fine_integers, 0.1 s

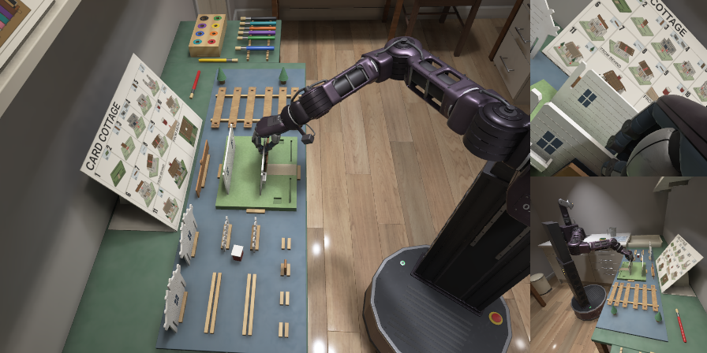R 237 -629 115, 11 -16 -98, 55 -81 20, 0, tips 13 34 104, 20 44 106, 5 44 104, -8 34 52, -18 34 47. Base. Camera 744 -189 877, -45 -40 -80, -61 79 -5
23728,-62947,11509,28211,8697,847,0,1280,3374,10351,1988,4380,10554,483,4401,10443,-833,3387,5214,-1750,3368,4689,0,0,0

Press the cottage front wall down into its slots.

24284,-63614,11540,29029,8948,499,0,1867,6947,8061,1412,2277,9479,366,2723,9413,-833,3387,5014,-1758,3318,4556,-7,-8,0
